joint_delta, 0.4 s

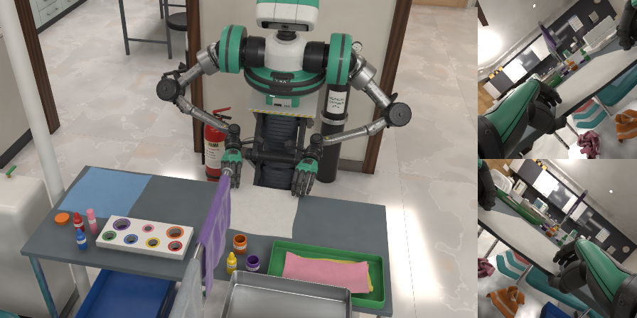R joints 22 57 -69 127 -46 -57 94, 428 -112 6, 61 11 -79, 77 13 62, 30, tips 16 24 124, 21 68 125, 4 70 125, -13 68 122, -28 71 110. L joints 15 55 -62 127 -47 -54 90, 429 110 5, 61 -10 -78, -77 14 -62, 29, tips 15 -24 124, 21 -68 125, 4 -69 125, -12 -68 122, -28 -70 109. Torso joints 258. Base. Camera 1763 155 1115, -79 -15 -59, -19 98 1

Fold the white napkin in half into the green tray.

R495505499509497495499487t499507500i500494500m500492500r500494500l500493500 L507507487508499490504487t500494500i500506500m500507500r500506500l500506500 T501 B500500500
